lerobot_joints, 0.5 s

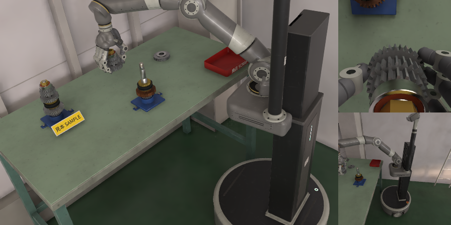R joints -15 42 13 54 -40 102 -83, 695 253 190, -1 1 -100, 22 98 1, 73, tips 0 -47 175, 30 40 178, 0 50 178, -30 38 178. Torso joints 671. Base. Camera -527 1307 1094, 52 -59 -61, -80 -59 -11
{"j1.pos": -14.9, "j2.pos": 42.3, "j3.pos": 13.5, "j4.pos": 54.2, "j5.pos": -40.1, "j6.pos": 101.7, "j7.pos": -83.1, "grip.pos": 48, "thumb_x.pos": 0.0, "thumb_y.pos": -46.6, "thumb_z.pos": 175.4, "index_x.pos": 30.3, "index_y.pos": 40.3, "index_z.pos": 177.9, "middle_x.pos": 0.0, "middle_y.pos": 49.6, "middle_z.pos": 178.2, "ring_x.pos": -30.3, "ring_y.pos": 37.9, "ring_z.pos": 178.0, "t1.pos": 671.0, "forward.pos": 0.0, "left.pos": 0.0, "turn_left.pos": 0.0}

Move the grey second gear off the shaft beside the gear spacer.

{"j1.pos": -13.4, "j2.pos": 46.7, "j3.pos": 14.7, "j4.pos": 63.5, "j5.pos": -34.4, "j6.pos": 83.1, "j7.pos": -74.1, "grip.pos": 38, "thumb_x.pos": 0.0, "thumb_y.pos": -11.1, "thumb_z.pos": 165.5, "index_x.pos": 30.3, "index_y.pos": 21.1, "index_z.pos": 173.8, "middle_x.pos": 0.0, "middle_y.pos": 27.5, "middle_z.pos": 175.0, "ring_x.pos": -30.3, "ring_y.pos": 21.4, "ring_z.pos": 174.4, "t1.pos": 671.5, "forward.pos": 0.1, "left.pos": 0.0, "turn_left.pos": 0.0}
